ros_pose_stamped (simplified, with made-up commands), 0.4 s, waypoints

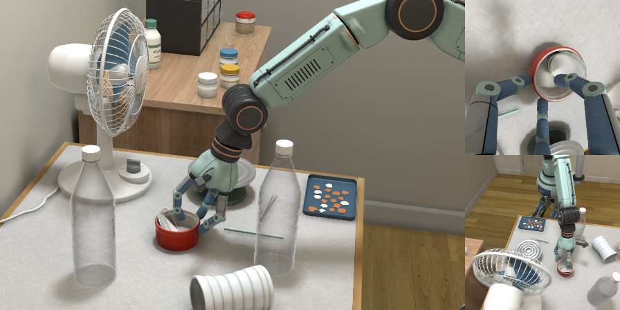R 443 528 793, 23 24 -94, 97 -18 19, 40, tips 0 -28 147, 24 14 147, -24 14 147. Camera -472 1468 1596, 59 -67 -45, -73 -68 5
pose: {position: {x: 0.4427, y: 0.5277, z: 0.7927}, orientation: {x: -0.749, y: -0.641, z: -0.166, w: 0.015}}
gripper: {position: 0.0398}
thumb: {thumb_x: 0.0000, thumb_y: -0.0280, thumb_z: 0.1471}
index: {index_x: 0.0237, index_y: 0.0143, index_z: 0.1470}
middle: {middle_x: -0.0242, middle_y: 0.0141, middle_z: 0.1467}

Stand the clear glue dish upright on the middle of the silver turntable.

pose: {position: {x: 0.4703, y: 0.5574, z: 0.8196}, orientation: {x: -0.470, y: -0.840, z: -0.261, w: -0.080}}
gripper: {position: 0.0394}
thumb: {thumb_x: 0.0000, thumb_y: -0.0280, thumb_z: 0.1464}
index: {index_x: 0.0236, index_y: 0.0143, index_z: 0.1471}
middle: {middle_x: -0.0237, middle_y: 0.0136, middle_z: 0.1469}
